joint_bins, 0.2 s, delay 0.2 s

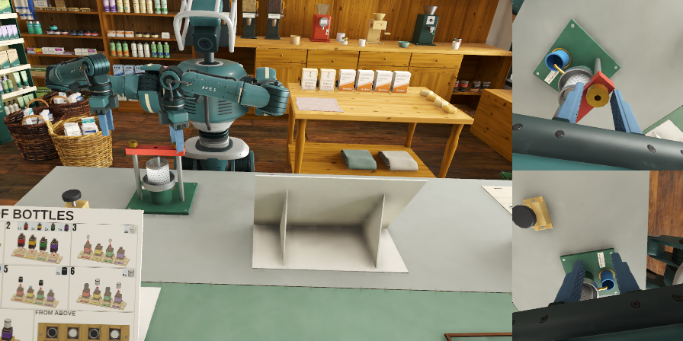R joints 130 80 -102 131 114 -106 141, 289 -311 232, 0 0 -100, -100 -5 0, 40. L joints 101 3 -79 91 102 -101 -151, 372 -67 221, 0 0 -100, 88 48 0, 40. Torso joints 390. Base. Camera 1395 162 688, -88 2 -47, 0 100 3

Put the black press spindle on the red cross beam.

119 127 125 120 117 133 101 180 133 127 134 124 133 122 127 92 128 128 128 128
